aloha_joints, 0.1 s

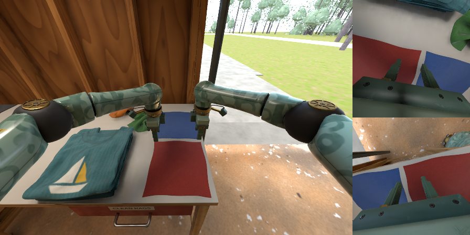R joints 103 14 -100 61 125 -98 -14, 625 -105 915, 3 1 -100, -100 0 -3, 52. L joints 104 13 -102 60 126 -96 -13, 620 92 908, 3 0 -100, 100 0 3, 52. Torso joints 267. Base. Head 0 36. Camera 185 0 1318, 81 0 -58, 0 -100 0
[1.808, 0.219, -1.781, 1.055, 2.203, -1.681, -0.235, 0.47, 1.799, 0.251, -1.738, 1.057, 2.188, -1.712, -0.248, 0.47, 0.267, 0.000, 0.000, 0.000, -0.001, 0.620]

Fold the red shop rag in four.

[1.806, 0.219, -1.781, 1.056, 2.192, -1.673, -0.237, 0.47, 1.797, 0.248, -1.736, 1.050, 2.179, -1.705, -0.254, 0.47, 0.267, 0.000, 0.000, 0.000, -0.001, 0.620]
